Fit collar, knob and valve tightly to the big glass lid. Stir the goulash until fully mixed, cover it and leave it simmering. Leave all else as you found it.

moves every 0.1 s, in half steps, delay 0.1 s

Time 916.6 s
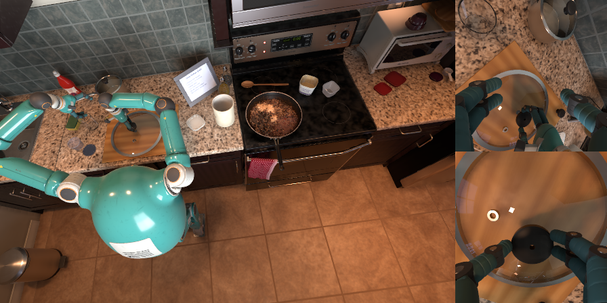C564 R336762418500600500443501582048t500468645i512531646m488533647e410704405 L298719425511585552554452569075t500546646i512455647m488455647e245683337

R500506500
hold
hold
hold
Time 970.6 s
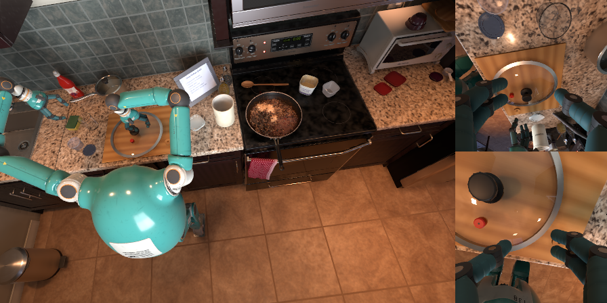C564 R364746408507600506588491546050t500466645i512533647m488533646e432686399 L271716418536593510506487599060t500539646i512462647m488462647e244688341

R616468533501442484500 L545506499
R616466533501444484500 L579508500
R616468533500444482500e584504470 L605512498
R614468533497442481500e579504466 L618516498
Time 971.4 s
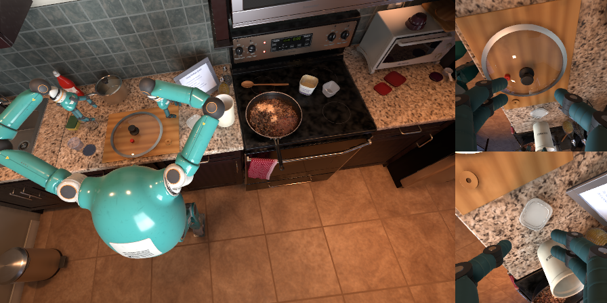C564 R415731423521596518518478596050t500466645i512533647m488533646e470686386 L309723417533594509508488599060t500539646i512462647m488462647e250683348

R614466533493444479500e557514457 L597570504496512527500
R611468533491446478500e549512459 L587584507493514530500
R610468534491448478500 L576588508492516533500
R590474526493456481500 L557574506495514530500
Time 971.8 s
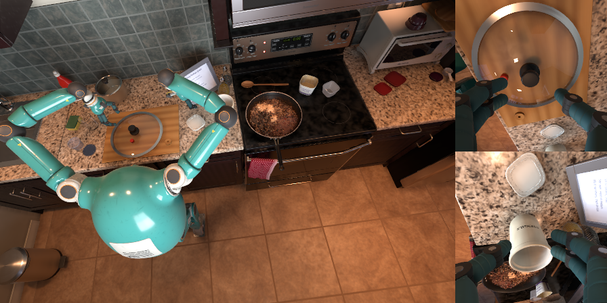C564 R443722432528593524471485594050t500466645i512533647m488533646e485689374 L332742418510599502521496598060t500539646i512462647m488462647e270675366

R563482517494468485500 L540554504495510521500
R532490510497484490500 L521526501498504510500
R509496504500494496500 L504510500
L498500501500500500500
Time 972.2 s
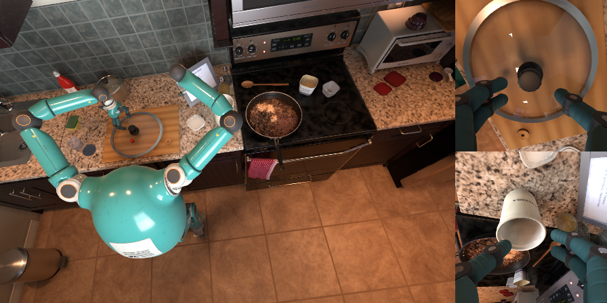C564 R452720434531592526456490589050t500466645i512533647m488533646e487690372 L337749419500600500525500597060t500539646i512462647m488462647e279676373

hold
L500500500
hold
Rt500495502i500504501m500504502
R499500498t500484504i500516503m500516503
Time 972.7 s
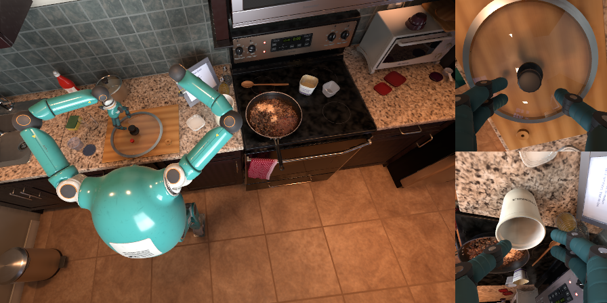C564 R452720434531591526456490589052t500465646i512534647m488534647e487690372 L337750419500600500525500597060t500539646i512462647m488462647e279676373

Rt500473503i500528502m500530502
Rt500465498i500530499m500532499
Rt500475497i500526497m500523498
Rt500486497m500514497
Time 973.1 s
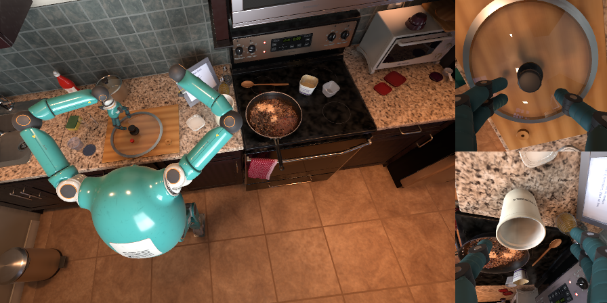C564 R452720434531591526456490589113t500434648i512563649m488565649e487690371 L337750419500600500525500597060t500539646i512462647m488462647e279676373

Rt500495498
Rt500498499m500503499
R500500500501502502500t500502500i500498500m500498500 Lt500497500i500503500m500503500
R495502496506524508500t500511500i500489500m500489500 L504518498t500495499i500504499m500504499
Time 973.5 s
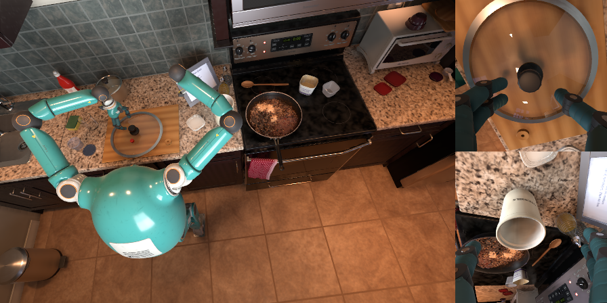C564 R452720434531591526456490589126t500425646i512574647m488574647e488690371 L337749419500600500525500597060t500539646i512462647m488462647e279676373

R489506492514550518500t500512500i500489500m500489500 L507542496t500498500i500502500m500502500
R485508488519570524500t500510499i500490499m500490499 L507550496t500493499i500506499m500505500
R483506484521582527500t500507499i500490499m500490499e498494496 L504544498t500499500i500501500m500501500
R483506484521588527500t500506500i500490500m500489500e500494496 L501538497
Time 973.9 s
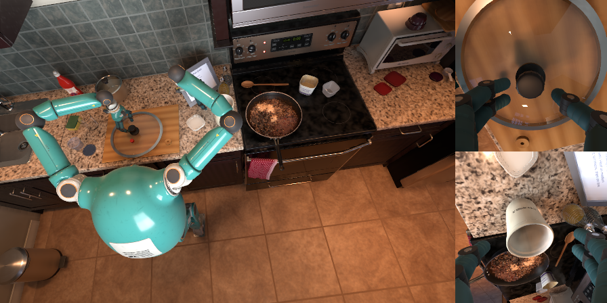C564 R450721432528593524497476597105t500439646i512560647m488560647e488691372 L338758418500600500525500597050t500533645i512467646m488467646e279678375

R483508484521590527500t500505500i500489500m500488500e499496498 L502534499t500498500i500502500m500502500
R483508484520590526500t500506500i500488500m500488499 L502520499t500489500i500511500m500511500
R483510484519590524500t500507500i500489496m500488494 Li500512500m500512500
R480508483519590524500t500508500i500488490m500488488 L498500501t500489500i500512500m500512500
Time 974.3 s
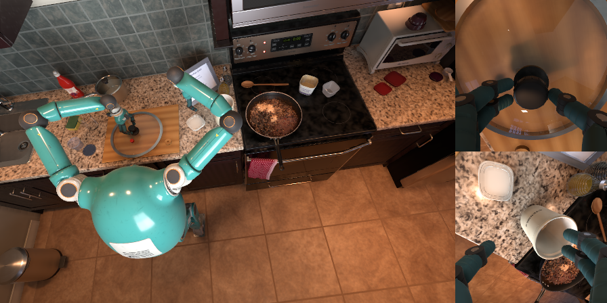C564 R445723428524595520569469566080t500447646i512544646m488543645e487690371 L338764418500600500525500597037t500528646i512474647m488474647e280680377

R480506483516590523500t500509499i500489486m500493491 Lt500495498i500502499m500502499
R483506484515590524500t500509495i500496493m500496493e498494496 Lt500483494i500511496m500511496
R483508484514592522500t500509492i500497495m500497495e499492494 Lt500472487i500520492m500519492
R483508484515592519500t500509488 Lt500470486i500522492m500522492
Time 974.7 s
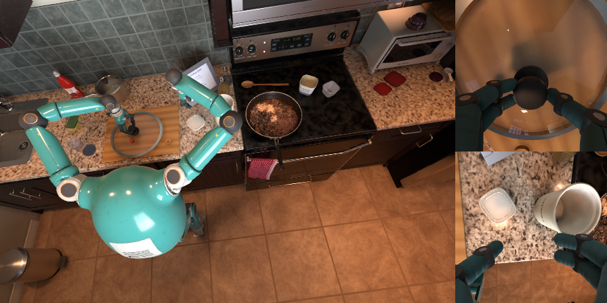C564 R441725424519597516598481503059t500459641i512534634m488534634e487689370 L338764418500600500525500597034t500526645i512476646m488475646e280681377

R483508484512592519500t500505493 Lt500468486i500524491m500524492
R481508485512592519500t500503495i500500499 Lt500469486
R480508483512594519500t500502499
R482508482509594518500t500503502i500497499m500497499e501492493
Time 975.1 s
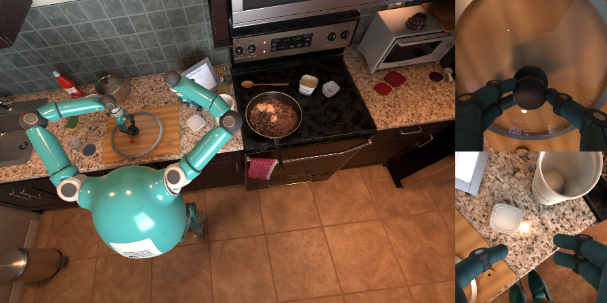C564 R437727421515598513578496438051t500465633i512533632m488533632e487689371 L338764418500600500525500597033t500525645i512476646m488475646e280681377

R483508484506594517500t500501500i500500499m500501500
R483508484506594515500t500500498i500501500m500501500
R483508484505594513500t500500497
R483508484505594513500i500501500
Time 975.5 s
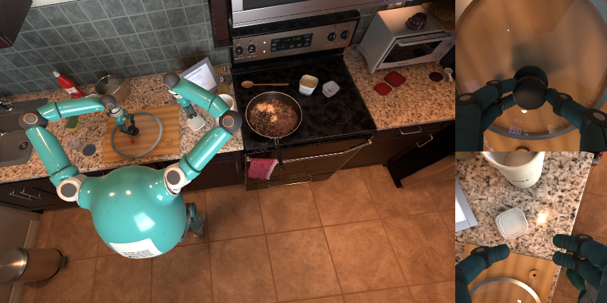C564 R433728417511599508527505404049t500466632i512533632m488533632e487688370 L338764418500600499525500597033t500525645i512476646m488475646e280681377

R483508484505594513500t500500499e499492494
R483508484504594512500e499492494
R483508484501594511500e498494496
R483508484498594510500e497496499
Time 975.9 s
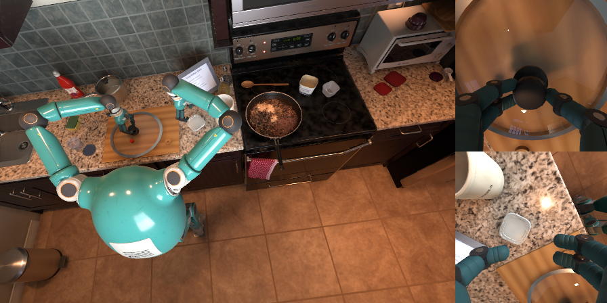C564 R429730414506600505457507410050t500466631i512533632m488533632e487687369 L338764418500600500525500597033t500525645i512476646m488475646e280681377

R480506483497594508500e498492496
R483508484499586507500
R486506487498576505500
R492504493497548504500
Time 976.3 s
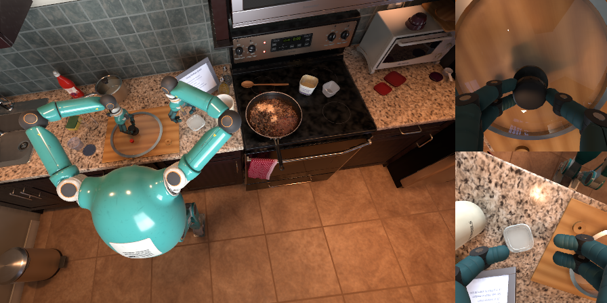C564 R425732410501600500408501462050t500466631i512533632m488533632e487685368 L338764418500600500525500597033t500525645i512476646m488475646e280681377

R496502497498518501500
hold
hold
Rt500506499i500493499m500493499 L500484500
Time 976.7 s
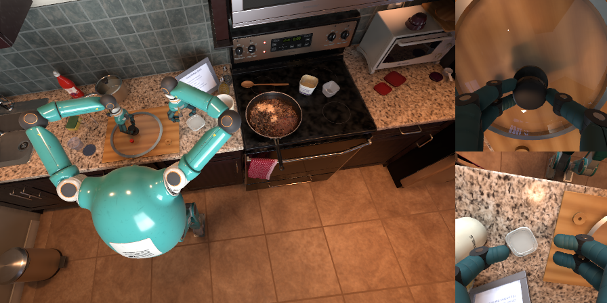C564 R425732410500600500405500469050t500466631i512533632m488533632e486685368 L338764418500600500525500597033t500525645i512476646m488475646e280681377

Rt500505500i500495500m500495500 L500468500
Rt500504499i500496499m500497499 L503446501
Rt500505499i500496499m500496499 L502426499e503472480
Rt500506499i500494499m500494499 L502408499e505466475
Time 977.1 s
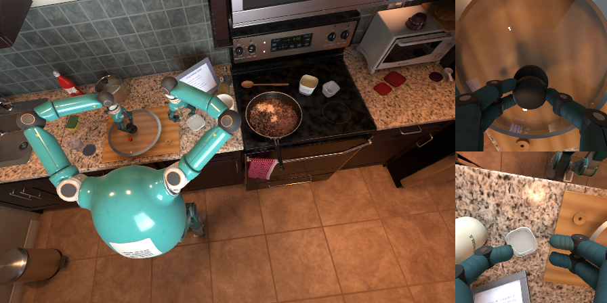C564 R425732410500600500405500469039t500472630i512528631m488528631e486685368 L338754418500600500525500597033t500525645i512476646m488475646e279677374

L502398499e505468475
Ri500495500m500495500 L498398496e503472476
L491396491e499470471
Rt500498500i500499500m500499500 L474404475e483474462
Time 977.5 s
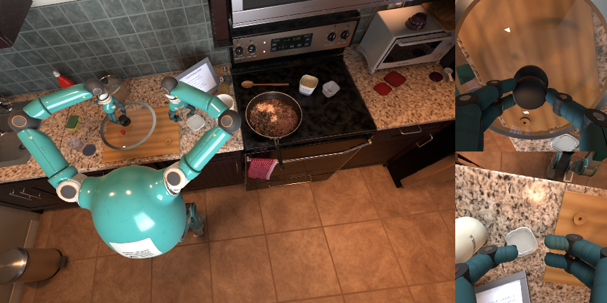C564 R425732410500600500405500469028t500477629i512522631m488521630e486685368 L337732417500600500525500597033t500525645i512476646m488475646e280671369

Rt500506497i500494498m500494498 L457416461e466478452
Rt500501500i500499500m500499500 L453442457e458494458
Rt500503499i500497499m500497499 L458462463e457508473
Rt500499501i500502501m500502501 L476486479
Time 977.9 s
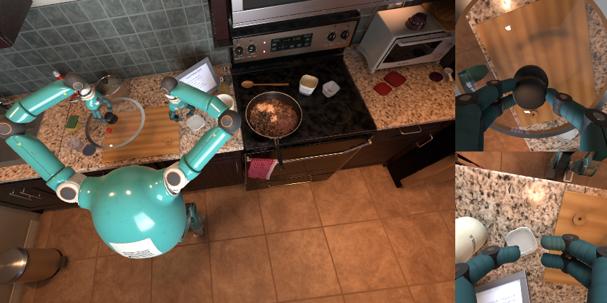C564 R425732410500600500405500469023t500479629i512519630m488519630e486685369 L328720409500600500525500597033t500525645i512476646m488475646e271669360

Rt500499501i500502501m500502501 L493492495m500525491
hold
hold
Rm500501500
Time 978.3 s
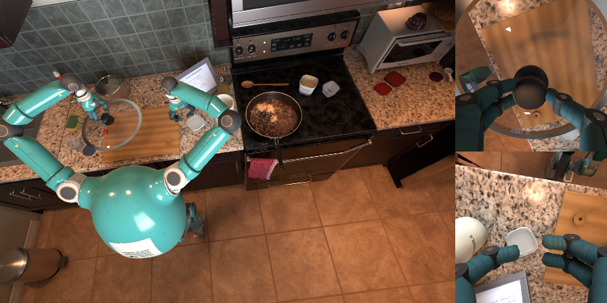C564 R425732410500600500405500469025t500478629i512520631m488520631e486685368 L327719408500600500525500597033t500525645i512476646m488475646e270669360

hold
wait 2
B500499500
B499497500
B498495501
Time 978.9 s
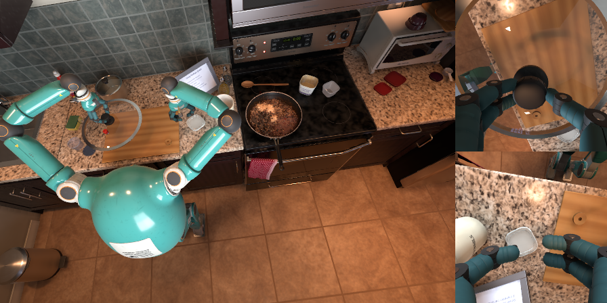C564 R425732410500600500405500469026t500478630i512520631m488521631e486685368 L327719408500600500525500597033t500525645i512475646m488475646e270669360

B497493501
B497491501
B496488501
B495486501
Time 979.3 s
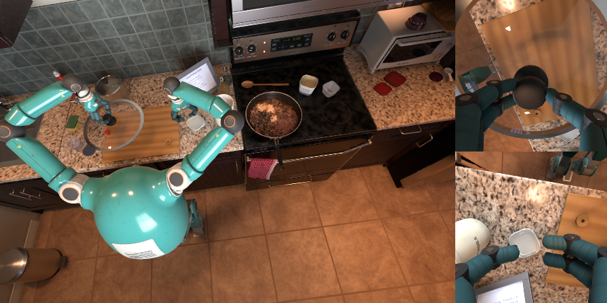C564 R429732409501600500405500469026t500478630i512520631m488521631e491685368 L331719407500600500525500597033t500525645i512476646m488475646e274669358

B494485501
B494483501
B493481501
L502496499 B493479502
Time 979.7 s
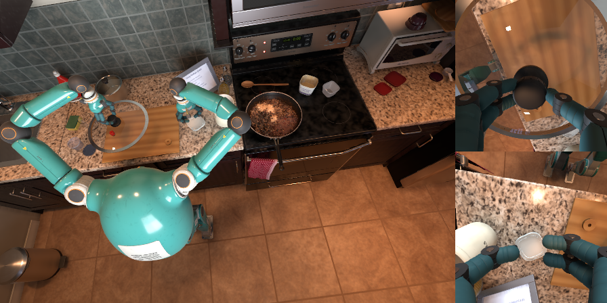C564 R435732407501600500405500468026t500478630i512520631m488521631e496685367 L337719405500600500524500597033t500525645i512476646m488475646e280669357

B492477502
B491476502
B490474502
B490472502
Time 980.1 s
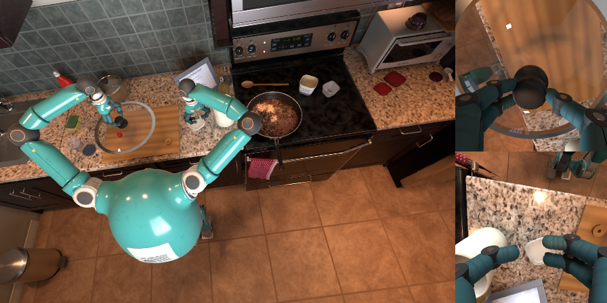C564 R445732405500600499405500468026t500478630i512520631m488521631e506685365 L348719402500600500524500597033t500525645i512476646m488475646e290669354

B490471502
B489470503
B489468503
B488467503
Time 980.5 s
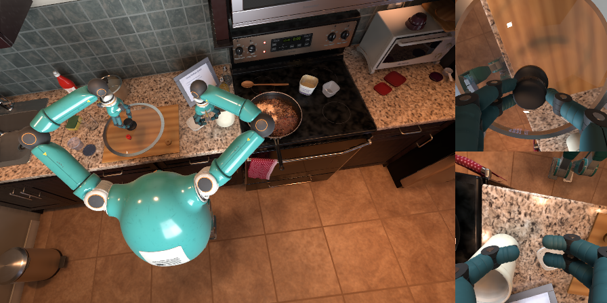C564 R459732402501600500406500467026t500478630i512520631m488521631e522685362 L362719398500600500523500597033t500525645i512475646m488475646e306669348

B488466503
B487464503
B487463503
B487463503
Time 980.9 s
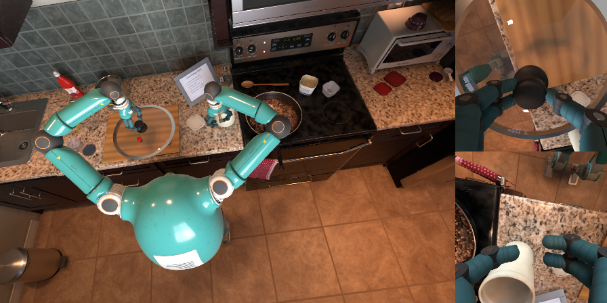C564 R473732399501600500406500466026t500478630i512520631m488521631e533685360 L375719395500600500522500597033t500525645i512476646m488475646e317669345

B487462503
B486461503
B486461503
Lt500470487m500525490 B486461503
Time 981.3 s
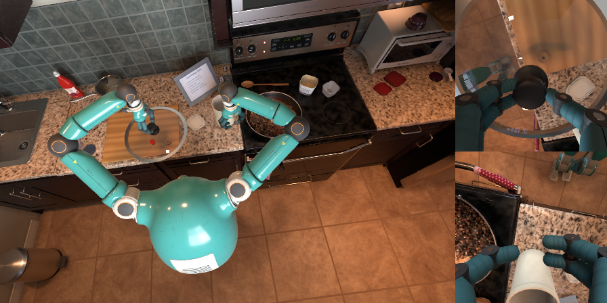C564 R491732395500600500406500465026t500478630i512520631m488521631e554685356 L394719390500600500521500598033t500525645i512476646m488475646e339669339

B485460503
B485460503
B486460504
B486460504
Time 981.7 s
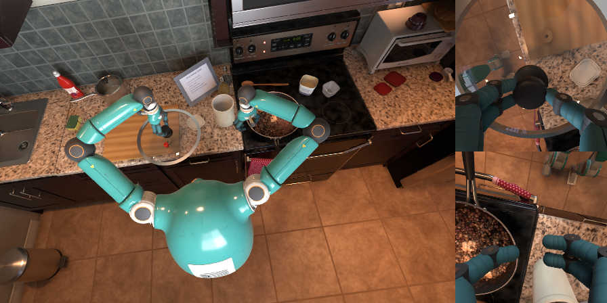C564 R509732392500600500407500464026t500478630i512520631m488521631e572685353 L411719385500600500520500598033t500525645i512476646m488475646e356669334

B486459503
B486460503
B486460503
B486461503
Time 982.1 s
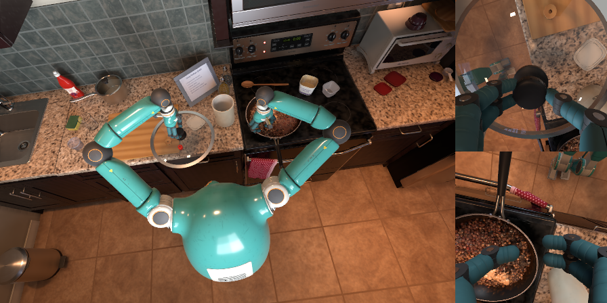C564 R524732389500600500407500463026t500478630i512520631m488521631e585685351 L427719382500600500519500598033t500525645i512476646m488475646e370669330

B486461503
B486462504
B486463503
B487464503
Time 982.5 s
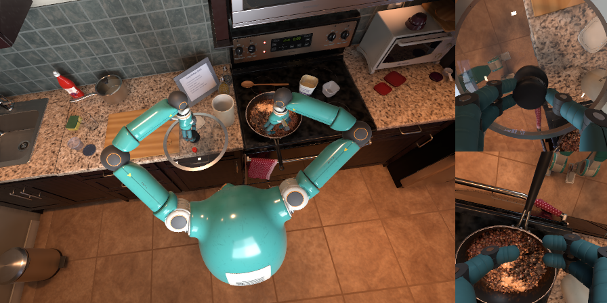C564 R542732386500600500407500462026t500478630i512520631m488521631e607685348 L445719377500600500518500598033t500525645i512476646m488475646e392669325

B488464503
B488465503
B488467503
B488468503
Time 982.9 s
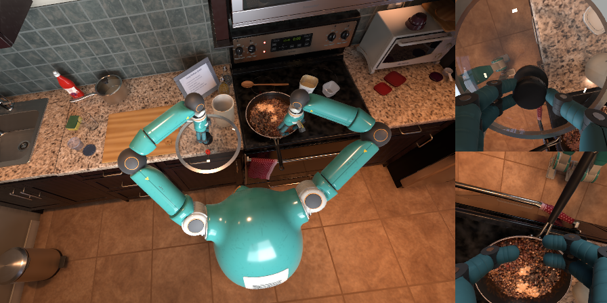C564 R556732384500600500408500462026t500478630i512520631m488521631e618685347 L459719374500600500517500598033t500525645i512476646m488475646e403669322

B489469502
B489471502
B490472502
B491474502
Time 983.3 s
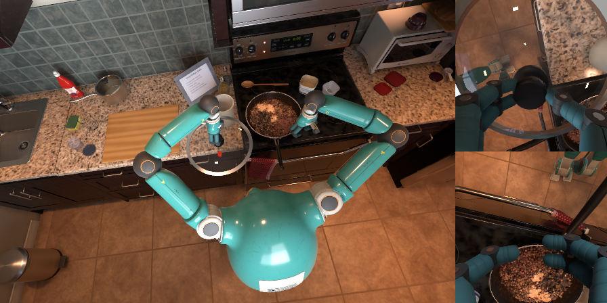C564 R570732381500600500408500461026t500478630i512520631m488521631e635685345 L473719371500600500517500599033t500525645i512476646m488475646e420669318

B491475502
B492477502
B492479502
B493481502
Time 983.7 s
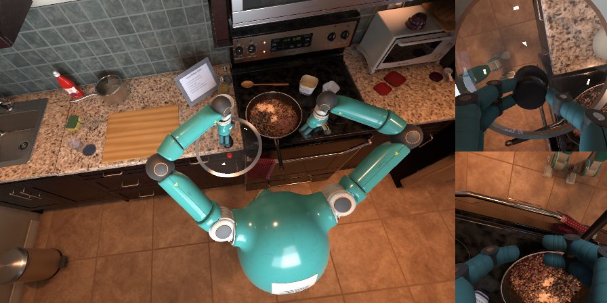C564 R581732379500600500408500460026t500478630i512520631m488521631e646685344 L484719369500600500516500599033t500525645i512476646m488475646e431669315

B494482502
B495484501
B495487501
B496489501
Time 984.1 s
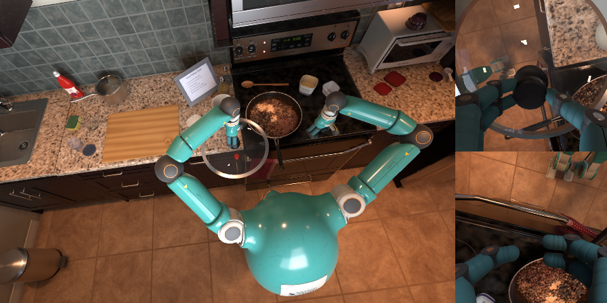C564 R587732379500600500408500460026t500478630i512520631m488521631e651685343 L490719368500600500516500599033t500525645i512476646m488475646e437669314

B496490501
B497492500
B498495500
B499497500
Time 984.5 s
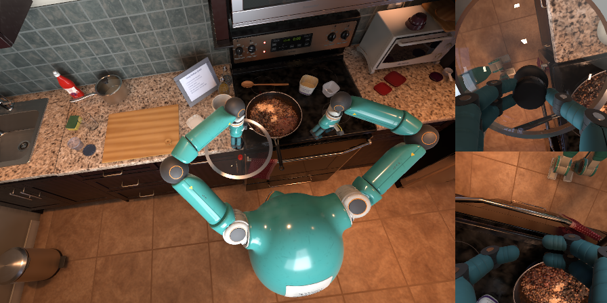C564 R591732378500600500408500460026t500478630i512520631m488521631e656685343 L494719367500600500516500599033t500525645i512476646m488475646e442669313

B500498501
B500498504
B500495511
B500490519
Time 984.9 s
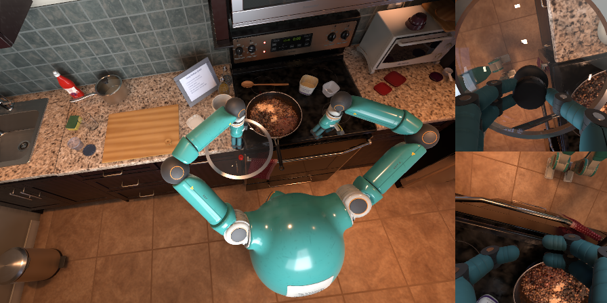C564 R591732378501600500409500459026t500478630i512520631m488521631e656685343 L494719367500600500515500599033t500525645i512476646m488475646e442669313

B500486527
B499482534
B500479541
B500476548
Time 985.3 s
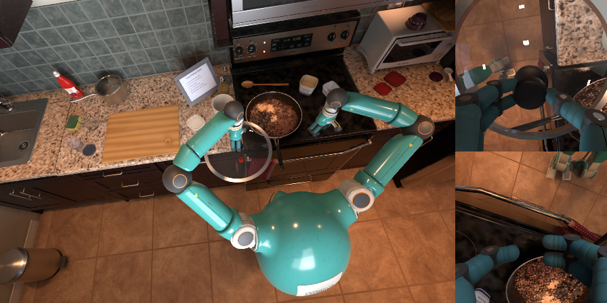C564 R587732384501600500414500450026t500478630i512520631m488521631e656685356 L492719362500600500504500600033t500525645i512476646m488475646e446669302

B500473554
B501470559
B501468564
B501466568
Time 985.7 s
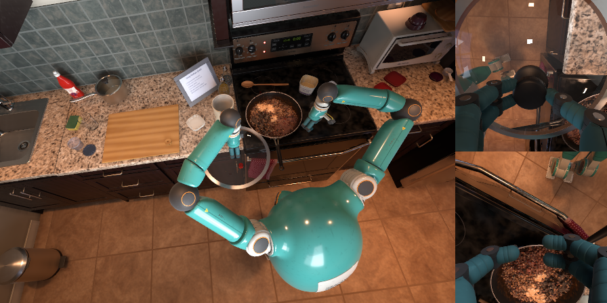C564 R578732392501600500424500435026t500478630i512520631m488521631e651685377 L489719353500600500486500599033t500525645i512476646m488475646e454669287

B501464571
B501463573
B501462574
B502462575
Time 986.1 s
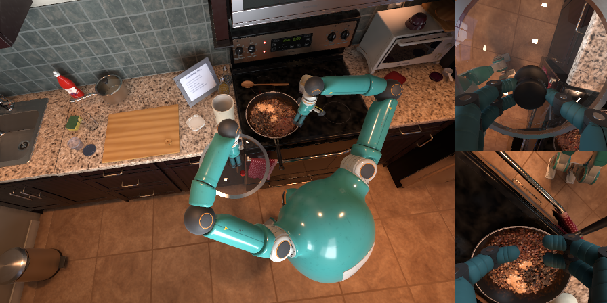C564 R567732400501600500440500420026t500478630i512520631m488521631e641685402 L488719342500600500465500594033t500525645i512476646m488475646e469669270

B502462575
B501463574
B501464572
B501465570
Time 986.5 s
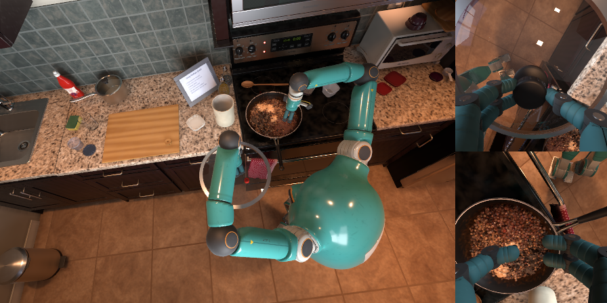C564 R553732405501600500460500408026t500478630i512520631m488521631e624685423 L489719331500600500445500583033t500525645i512476646m488475646e487669256

B501467566
B501469562
Lt500471488m500526489 B501471557
B500474551
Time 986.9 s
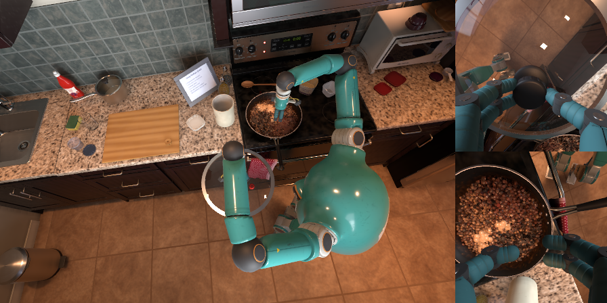C564 R540732407501600500478500402026t500478630i512520631m488521631e607685439 L492719322500600500430500571033t500525645i512476646m488475646e504669248

B500477544
B500481538
B500485531
B500488524
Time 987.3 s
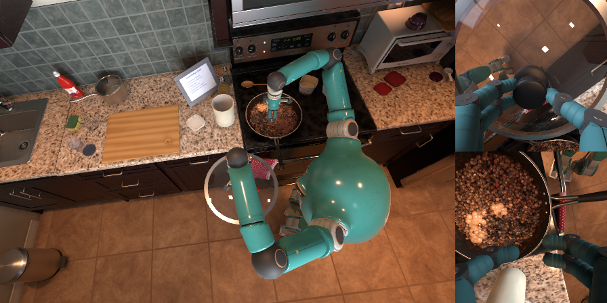C564 R533732407501600500489500401026t500478630i512520631m488521631e597685445 L494719318500600500422500563033t500525645i512476646m488475646e513669246

B500492516
B500496508
hold
hold
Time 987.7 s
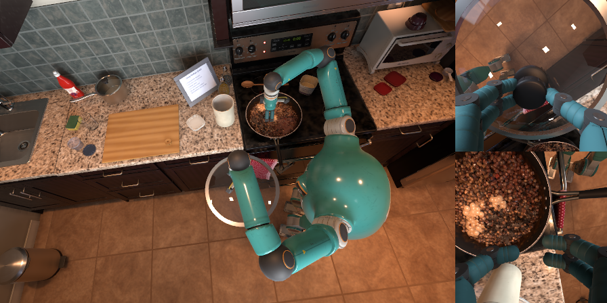C564 R530732407501600500493500400026t500478630i512520631m488521631e592685448 L495719316500600500420500560033t500525645i512476646m488475646e519669244

hold
hold
R502502504 L501496497
R501510520 L498496479500494500500
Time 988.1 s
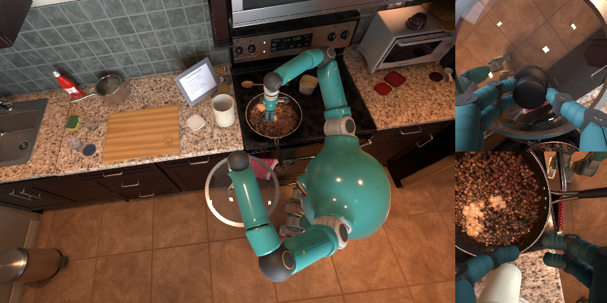C564 R530732407501600500493500400026t500478630i512520631m488521631e592685448 L495719315500600500420500560033t500525645i512476646m488475646e518670244

R500522543 L492496454500488500500
R499536568500502500500 L487496426500484500500
R498548589 L484498407500480500500
R497552598498502501500 L483500401500476500500
